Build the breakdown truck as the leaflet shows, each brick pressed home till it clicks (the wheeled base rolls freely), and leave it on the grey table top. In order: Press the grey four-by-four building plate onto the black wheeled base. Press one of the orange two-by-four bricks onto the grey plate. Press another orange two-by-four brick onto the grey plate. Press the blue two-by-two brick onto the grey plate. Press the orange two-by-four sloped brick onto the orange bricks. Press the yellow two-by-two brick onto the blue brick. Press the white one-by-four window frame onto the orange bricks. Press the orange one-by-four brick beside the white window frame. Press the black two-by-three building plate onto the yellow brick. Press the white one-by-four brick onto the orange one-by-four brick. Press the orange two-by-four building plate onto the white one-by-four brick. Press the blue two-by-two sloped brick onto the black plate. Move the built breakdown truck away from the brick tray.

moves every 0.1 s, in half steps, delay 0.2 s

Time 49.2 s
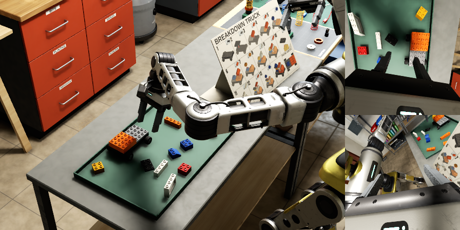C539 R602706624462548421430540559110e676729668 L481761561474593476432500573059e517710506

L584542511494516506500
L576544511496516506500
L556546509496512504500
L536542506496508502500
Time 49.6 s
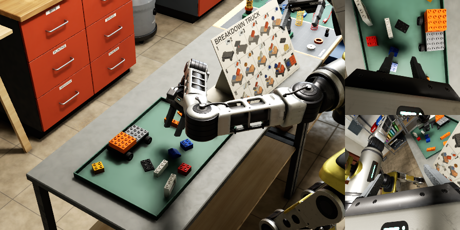C539 R602706624461548421430540559110e676729669 L500769564464590475442500582045e517711506

L518528504
L506514500
L500506500
hold
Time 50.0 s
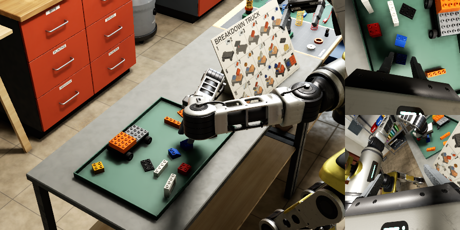C539 R602706624461548421430540559110e676729669 L509777565460588475448500585045e516713509

hold
hold
L500516500502498500500
L500530500502496500500
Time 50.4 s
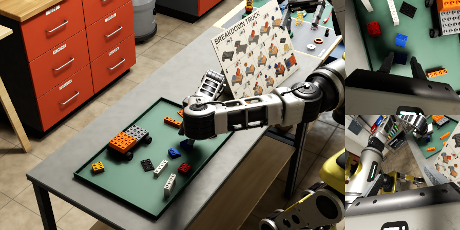C539 R602706624461548421430540559110e676729669 L509778565461589475448500585045e516713509

L500530500
L500520500
L500510500
hold
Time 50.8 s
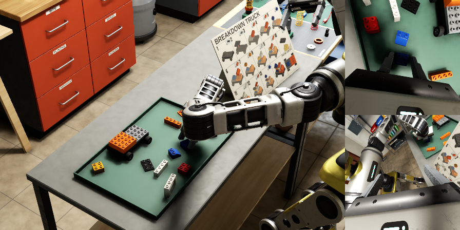C539 R602706624461548421430540559110e676729669 L509783565461589475446500584045e516715510

hold
L502500500500500500472
hold
hold
hold
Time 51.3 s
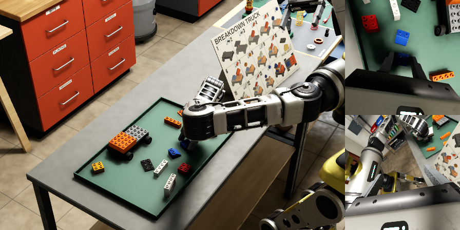C539 R602706624461548421430540559110e676729669 L509784565461589476446500584034e516715511

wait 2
L490480500500498500500
L478458502500494500500
L458450508500490500500
L438454513500484500500
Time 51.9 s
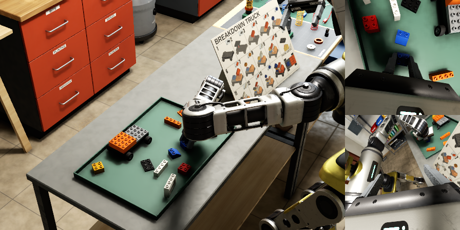C539 R602706624461548421430540559110e676729669 L508782565461589475446500584030e516715510

L424460515500482500500
L416468515500480500500
L414476517500480500500e494486536
L414482517500480502500
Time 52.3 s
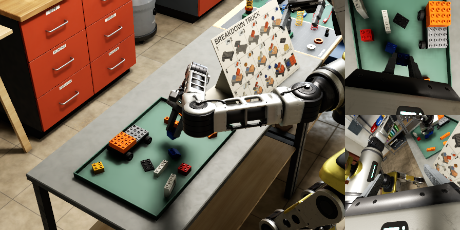C539 R602706624461548421430540559110e676729669 L496772567465589471437500578030e516712512

L414488517500480502500
L418496515498480502500
L434508511498484502500
L454518509500490502500
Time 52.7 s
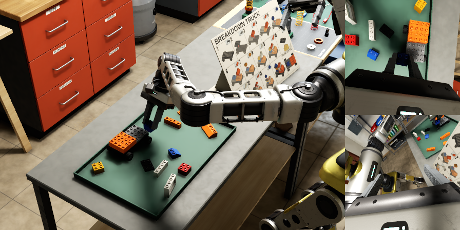C539 R602706624461548421430540559110e676729669 L477768571470589466425500567030e514710521

L476520504
L494516502
L500510500
L500506500
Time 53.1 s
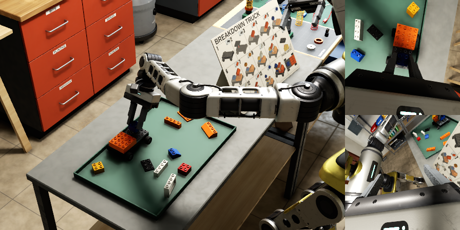C539 R602706624461548421430540559110e676729669 L466770573473589463420500560030e514711530

L500504500
hold
hold
hold
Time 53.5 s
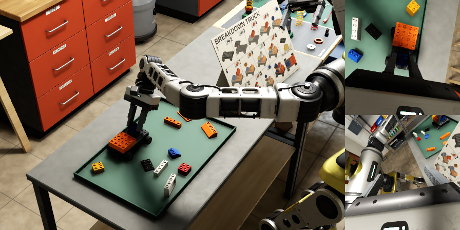C539 R602706624461548421430540559110e676729669 L466772573472589463420500560030e514712530

hold
L500502498500498500500
L502504496
L502504498
L500504500
L500504500
L500506500
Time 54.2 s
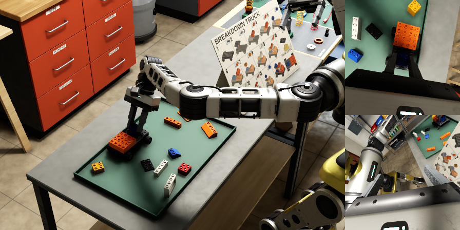C539 R602706624461548421430540559110e676729668 L466773572473589463420500559030e514712529

L500512498500500498500
L502518496
L502524496
L502524494500500496500
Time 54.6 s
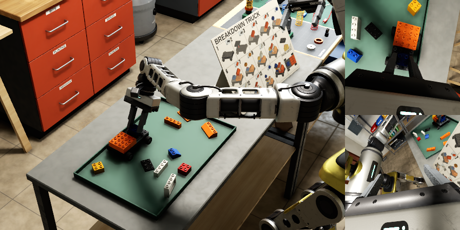C539 R603706624461548421430540559110e676729668 L466773572473589463419500559030e514713530

hold
hold
hold
hold
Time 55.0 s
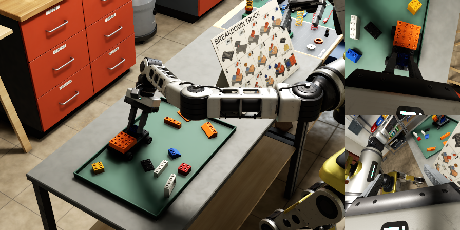C539 R603706624461548421429540559110e677729668 L466774572472589463420500559030e514713530

hold
L502518494
L500512496500500498500
L500506498
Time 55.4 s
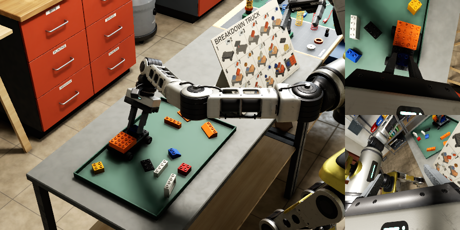C539 R603706624461548421430540559110e677729668 L466774572472589463420500559030e514713530

L500502498500500498511
L500500500
hold
hold
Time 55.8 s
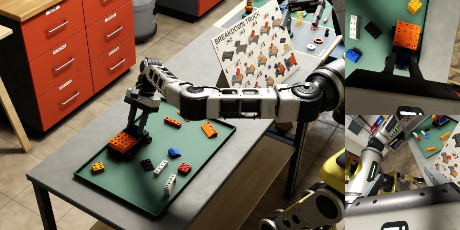C539 R602707624461548421430540559110e676729668 L466774572473589463420500560041e514713529

L500494500
L500474500
L504450500
L526442504500506502500
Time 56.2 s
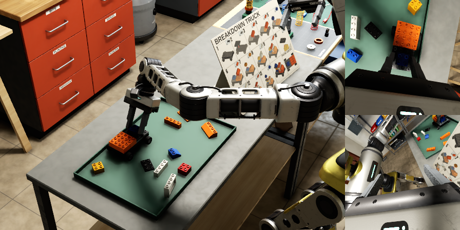C539 R602706624461548421430540559110e676729669 L466774572473589463420500560041e514713529

L550448509500514502500
L574470513498520500500
L590492515498522498509
L594508517500524498500e502492482
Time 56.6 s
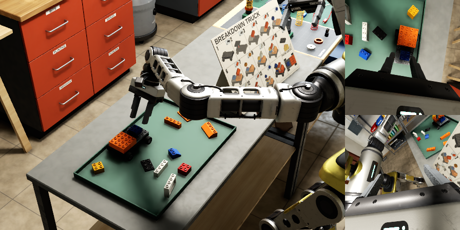C539 R602706624461548421430540559110e676729669 L472763573470589465423499564041e514709525

L596514519500524500511e500498492
L596518517500524500500e500506498
L594522517500524498511e500504510
L594526517500524498500
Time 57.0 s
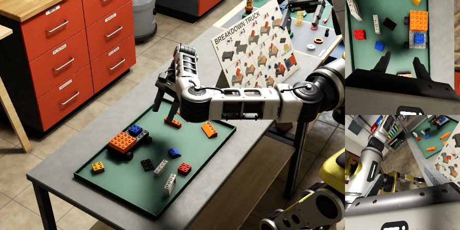C539 R602706624462548421430540559110e677729668 L492762577464589470436500577061e514708521

L592528519500524498505
L590534517500524498500
L582538515500522500500
L562540511500516500500
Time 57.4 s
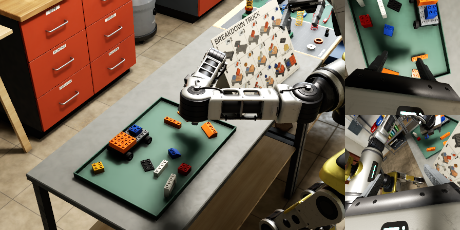C539 R602706624461548421430540559110e676729669 L513768581460589478451500587077e514710525

L540538508500510498500
L520526504
L506512500
L500504500
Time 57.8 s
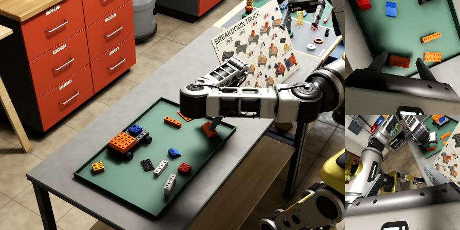C539 R602706624461548421430540559110e676729669 L527776584457589483462500593077e514713532

hold
hold
L500518500
L502536500500498500500
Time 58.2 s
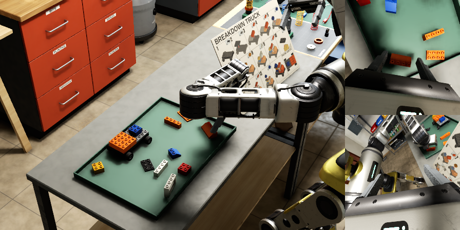C539 R602706624461548421430540559110e676729669 L527778584457589483463500593077e514714532

L502536500
L500522500
L500512500
L500504500
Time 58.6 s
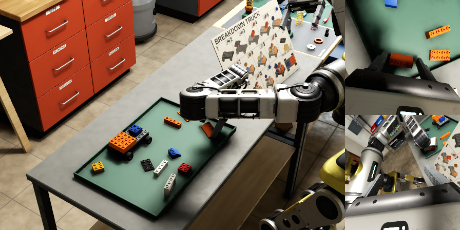C539 R602706624461548421430540559110e676729669 L528783584458589482462500592077e514717534

hold
L500500500500500500472
hold
hold
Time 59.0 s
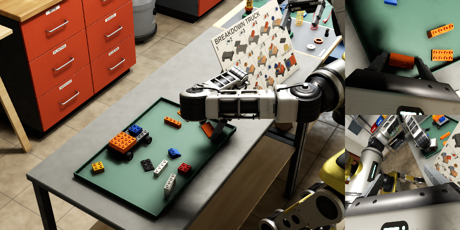C539 R602706624461548421430540559110e676729669 L528785584458589483462500592077e514718534

hold
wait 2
L488476494500496500500
L470454488500494500500e498474472
L444448481500488500500e497468456
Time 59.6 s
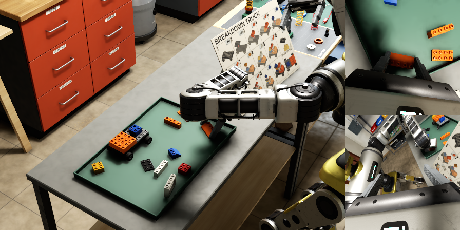C539 R602706624461548421430540559110e676729669 L528785584458589483462500592063e514718534

L422454475498482502500e497476448
L410462469498480500500e501486446
L408470467500480500500e505486454
L406474467500480502500
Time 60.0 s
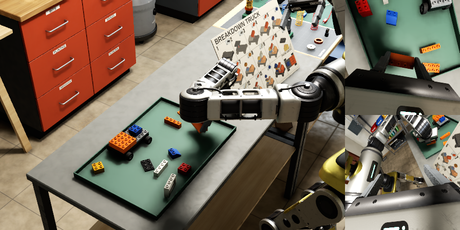C539 R602707624461548421430540559110e677729668 L516775580459589478454500589063e514712525

L404478467500480502500
L402482467500480502500
L404486467500480502500
L404486469500480500500
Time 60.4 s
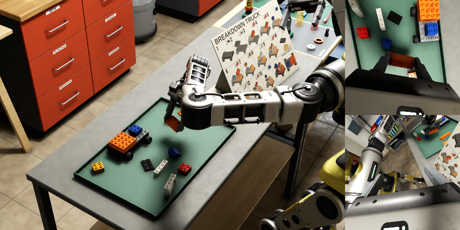C539 R602706624461548421430540559110e676729669 L495769572463589472441501580063e515710516

L402490469500478500500
L404494467500478502500
L408500469500480502500
L424508477500486502500e496498530
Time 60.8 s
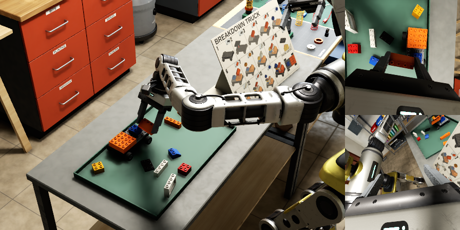C539 R602706624461548421430540559110e676729669 L474766565469589467428501570063e515710516

L444516483500490502500
L470518492500494502500
L492516498
L500510502
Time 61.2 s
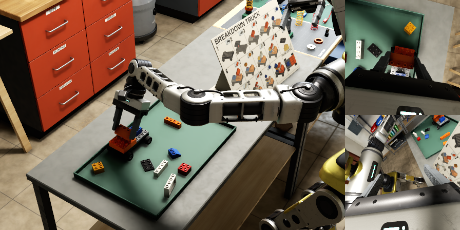C539 R602706624461548421430540559110e676729669 L457767559473589463420500560063e514710521

L500506500
hold
hold
hold
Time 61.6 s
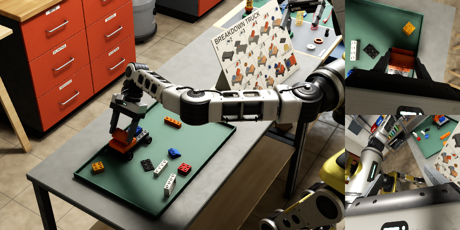C539 R602706624461548421430540559110e676729669 L456770559473589463420500560063e514711522

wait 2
L494502492
L488502484502500500500
L490502484
L494502490
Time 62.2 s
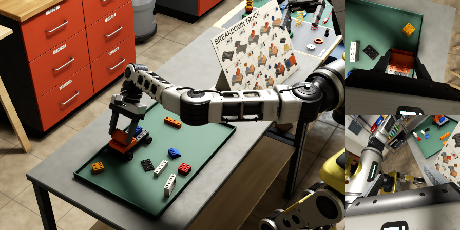C539 R602706624461548421430540559110e676729669 L455770558473589463420500560063e514711522

L496502496
L498502498
L500504500
L500508500
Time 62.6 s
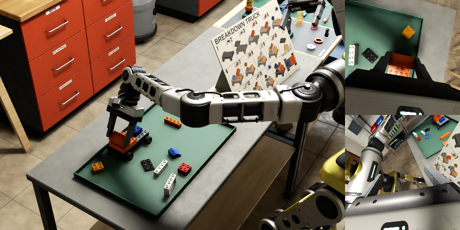C539 R602706624461548421430540559110e676729669 L454770556473589464420500560063e514711520

L500512498500500498500
L502518496
L502528496500500496500
L504534494
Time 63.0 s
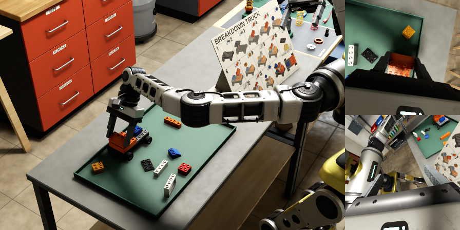C539 R603706624461548421430540559110e676729669 L454771555473589464420500560063e514712521

L502530492498500496500
L502530492
hold
hold
